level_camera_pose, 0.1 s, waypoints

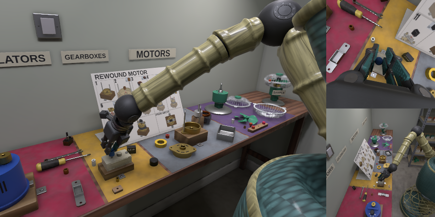R -196 405 651, -41 82 39, 70 1 72, 21. Camera 518, 1 35 93, 100 -2 0
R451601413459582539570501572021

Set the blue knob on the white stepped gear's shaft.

R451604413460582540571500571000
